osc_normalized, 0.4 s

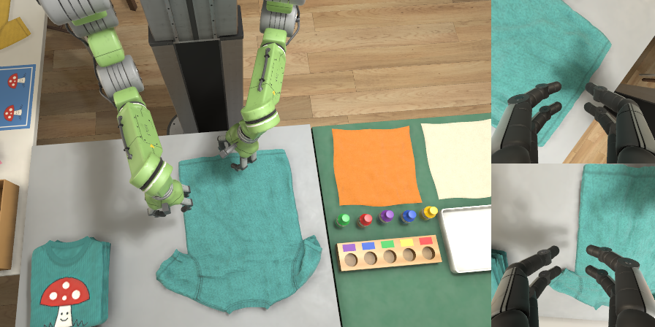R 402 -104 128, 5 0 -100, -13 99 0, 40, tips 18 -28 147, 18 28 147, -18 28 147, -18 -28 147. L 263 74 101, 2 -29 -96, -81 -56 15, 36, tips 18 26 147, 18 -26 146, -18 -26 147, -18 26 147. Base. Camera 651 72 1179, -32 3 -95, 10 100 0

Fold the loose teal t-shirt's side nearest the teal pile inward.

[0.465, -0.074, 0.061, -0.001, -0.027, 0.048, 0.36, 0.000, 0.000, 0.000, 0.000, 0.000, 0.000, 0.000, 0.000, 0.000, 0.000, 0.000, 0.000, -0.006, -0.272, 0.014, -0.089, -0.085, -0.295, 0.44, 0.000, 0.000, 0.000, 0.000, 0.000, 0.000, 0.000, 0.000, 0.000, 0.000, 0.000, 0.000, 0.000, 0.000, 0.000]
